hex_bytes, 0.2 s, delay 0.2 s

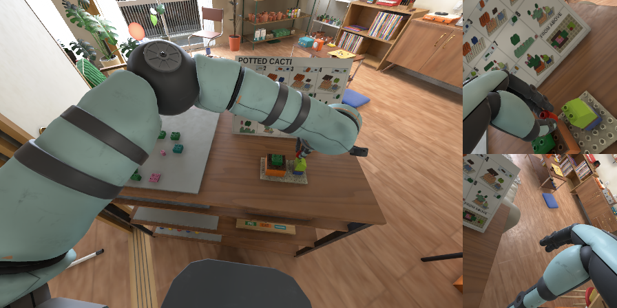R 409 123 254, -4 100 -7, 53 8 85, 81, tips 13 -10 103, 18 89 104, 3 90 105. L 203 379 312, -1 100 0, -13 0 -99, 8, tips 13 -26 104, 20 -46 106, 6 -48 105. Base. Head 7 43. Camera 500, -2 78 63, 100 2 0

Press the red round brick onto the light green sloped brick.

8057FF7FF8008008000008008008008008008008008008008037FF850800800800FFF800800800800800800800800800800800800800800
